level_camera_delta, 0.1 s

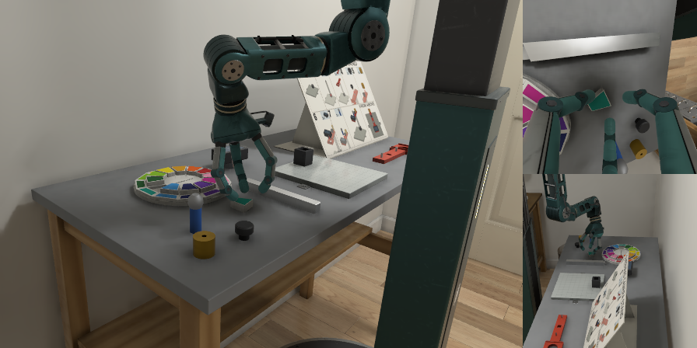R -14 273 719, 25 95 -18, 20 -23 -95, 49, tips 0 -34 152, 27 15 151, -30 17 153. Base. Camera 317, 2 32 95, 100 -5 0

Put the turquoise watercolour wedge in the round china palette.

R495496500494491516502t500500500i502502501m499500500 B500500500
